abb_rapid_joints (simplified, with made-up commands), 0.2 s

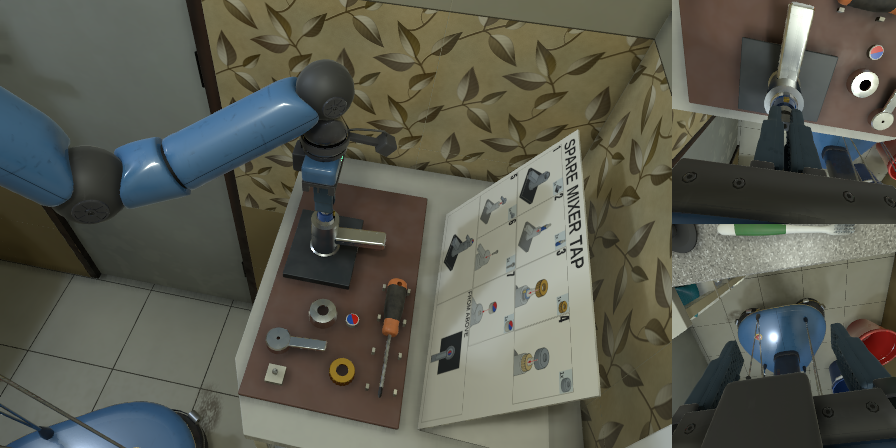R joints -20 9 105 0 -113 20, 453 -82 142, 0 0 -100, 0 -100 0, 94. L joints 29 22 88 0 -109 148, 500 449 151, 1 1 -100, -4 -100 -1, 9. Torso joints 804. Base. Camera 583 -71 786, -7 60 -80, 99 16 3
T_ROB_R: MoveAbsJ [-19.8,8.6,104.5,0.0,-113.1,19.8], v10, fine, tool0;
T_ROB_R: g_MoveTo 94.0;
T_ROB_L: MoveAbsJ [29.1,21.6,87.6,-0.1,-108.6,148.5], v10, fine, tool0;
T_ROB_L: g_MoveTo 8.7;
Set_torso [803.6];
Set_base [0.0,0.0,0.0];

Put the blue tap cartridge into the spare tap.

T_ROB_R: MoveAbsJ [-20.0,9.2,103.6,-0.1,-113.0,20.0], v20, fine, tool0;
T_ROB_L: MoveAbsJ [29.2,21.5,83.8,0.0,-105.4,148.4], v80, fine, tool0;
T_ROB_L: g_MoveTo 6.0;
Set_torso [802.7];
Set_base [-0.1,0.0,0.0];
